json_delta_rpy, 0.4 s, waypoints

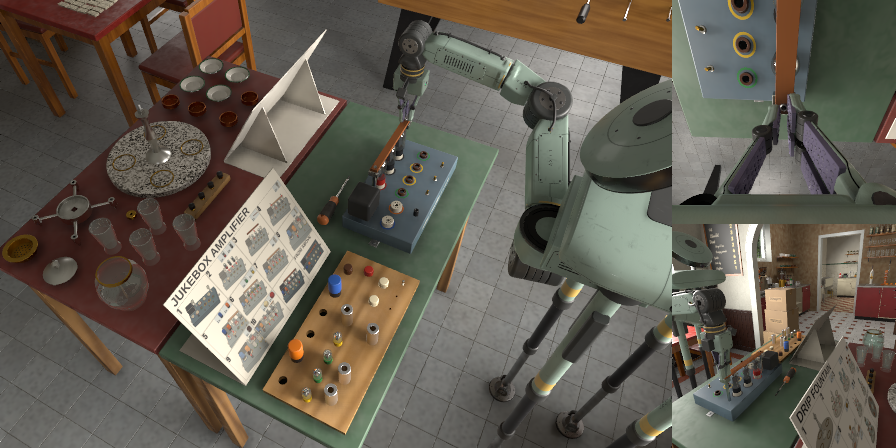R 684 -354 161, 0 -1 -100, 100 4 0, 7. Base. Camera 303 780 1189, 29 -53 -79, -89 -46 -2

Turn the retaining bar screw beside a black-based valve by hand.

{"arm": {"position": {"x": -6.0, "y": 4.5, "z": 0.9}, "rotation": {"roll": 0.4, "pitch": 0.0, "yaw": -54.1}, "grip": 0.00}, "base": {"forward": 0.1, "left": 0.0, "turn_left": 0.0}}
